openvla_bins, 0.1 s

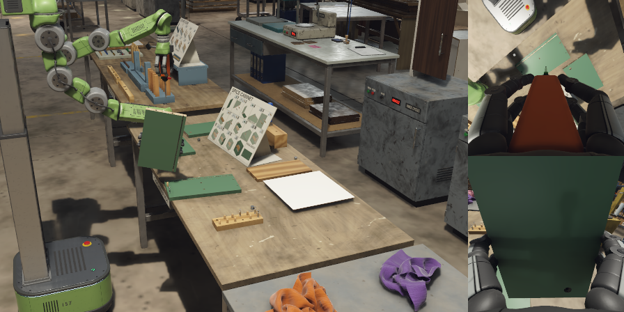R -297 -44 2143, 4 52 -85, -98 -16 -14, 126, tips 18 -86 139, 18 86 139, -18 86 138, -18 -86 138. L -335 -405 2562, 0 92 39, 27 -38 89, 35, tips 19 25 145, 18 -26 146, -18 -25 146, -18 26 146. Base. Camera 988, 0 -92 -39

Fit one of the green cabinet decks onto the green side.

125 125 123 116 132 120 255 128 128 128 128 128 128 128 128 128 128 128 128 128 128 128 128 128 128 41 128 128 128 128 128 128 128 128 128 128 128 128 128 128 128
